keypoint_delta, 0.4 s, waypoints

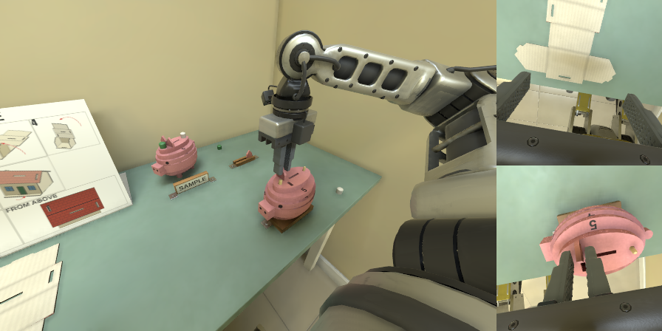R 77 217 306, 1 100 0, 80 0 60, 15. L -334 126 21, 0 100 0, 82 0 57, 110. Base. Head -35 35. Camera 369, 0 57 82, 100 0 0

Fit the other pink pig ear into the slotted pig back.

R485487553495500510506500490 L500500500 B500500500 E501500
